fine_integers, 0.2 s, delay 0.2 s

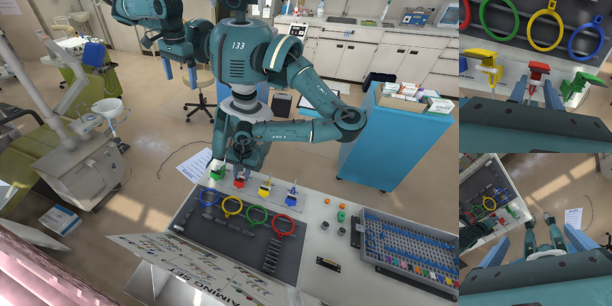R 352 -4 1228, 0 0 -100, 0 -100 0, 110. L 340 253 914, 0 0 -100, 26 -96 0, 34. Base. Camera 780 549 1533, -57 -46 -69, -63 78 0
35230,-429,122797,-31408,10,-3,11000,34038,25331,91368,-31103,-4176,-24,3398,0,0,0

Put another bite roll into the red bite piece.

35231,-429,122796,-31407,10,-2,11000,34045,25307,90409,-31127,-4455,-122,0,10,7,0
